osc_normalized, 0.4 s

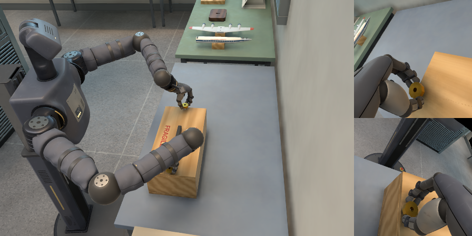R 486 -235 164, 0 0 -100, -84 54 0, 23, tips 15 25 124, 24 62 125, 6 64 125, -10 42 56, -22 42 51. L 560 143 167, 0 0 -100, -73 -68 0, 24, tips 16 -26 124, 24 -65 125, 6 -64 126, -10 -43 56, -22 -42 51. Base. Camera 572 -972 1054, -4 75 -66, 100 -1 -7

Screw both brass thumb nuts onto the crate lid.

[0.000, 0.002, -0.025, 0.000, 0.000, 0.000, 0.84, 0.000, 0.000, 0.000, 0.000, 0.000, 0.000, 0.000, 0.000, 0.000, 0.000, 0.000, 0.000, 0.000, 0.000, 0.000, -0.005, -0.002, -0.023, 0.000, 0.000, 0.000, 0.82, 0.000, 0.000, 0.000, 0.000, 0.000, 0.000, 0.000, 0.000, 0.000, 0.000, 0.000, 0.000, 0.000, 0.000, 0.000, 0.000, 0.000, 0.000]
